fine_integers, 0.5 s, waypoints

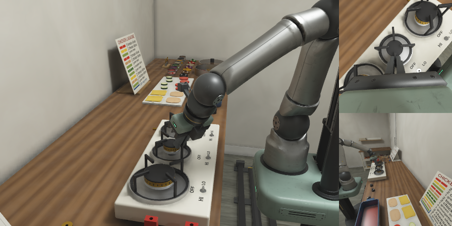R 390 238 116, 36 -36 -86, -71 -71 0, 6. Base. Camera 277 986 518, 17 -91 -38, -98 -19 1
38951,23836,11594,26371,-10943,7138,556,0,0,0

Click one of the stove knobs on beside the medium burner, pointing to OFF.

38952,23840,11802,26371,-10944,7137,1656,2,-13,0
